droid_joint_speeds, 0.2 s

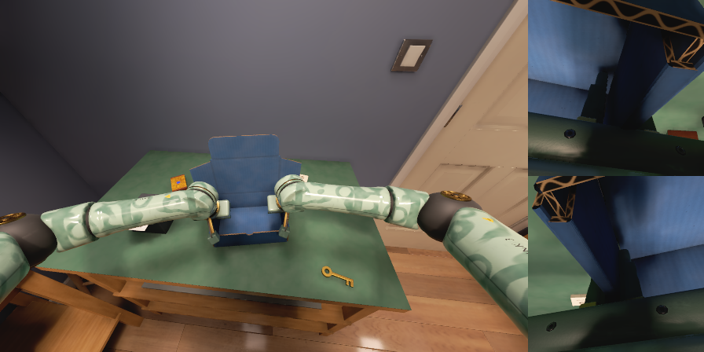R joints 76 25 -90 99 70 -92 104, 537 -73 38, 45 2 -89, -5 100 0, 9. L joints 73 37 -88 105 68 -90 104, 525 150 23, 42 1 -91, -5 100 -1, 21. Torso joints 299. Base. Camera 163 -2 541, 74 -2 -68, -2 -100 0

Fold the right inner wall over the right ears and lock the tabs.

[0.02, 0.00, 0.01, 0.02, 0.03, -0.02, 0.01, 1.00, 0.00, 0.00, 0.00, 0.00, 0.00, 0.00, 0.00, 0.81, 0.000, 0.000, 0.000, 0.00]
